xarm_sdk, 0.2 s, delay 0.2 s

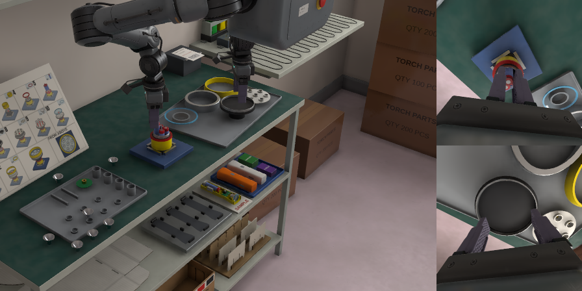R 276 -271 89, -1 0 -100, 69 -72 -1, 78. L 351 118 117, 0 0 -100, 71 -71 0, 17. Base. Camera -791 1467 1125, 47 -71 -53, -82 -57 4
right.set_servo_cartesian([276.2, -271.1, 89.4, -179.6, 0.3, 43.8])
right.set_gripper_position(706)
left.set_servo_cartesian([350.7, 117.5, 117.0, -179.9, -0.2, 45.0])
left.set_gripper_position(155)
base.move(0.0, 0.0, 0.0)

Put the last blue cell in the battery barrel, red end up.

right.set_servo_cartesian([276.1, -271.2, 89.6, -179.6, 0.3, 43.8])
left.set_servo_cartesian([350.8, 117.0, 95.8, -180.0, -0.2, 45.0])
left.set_gripper_position(120)
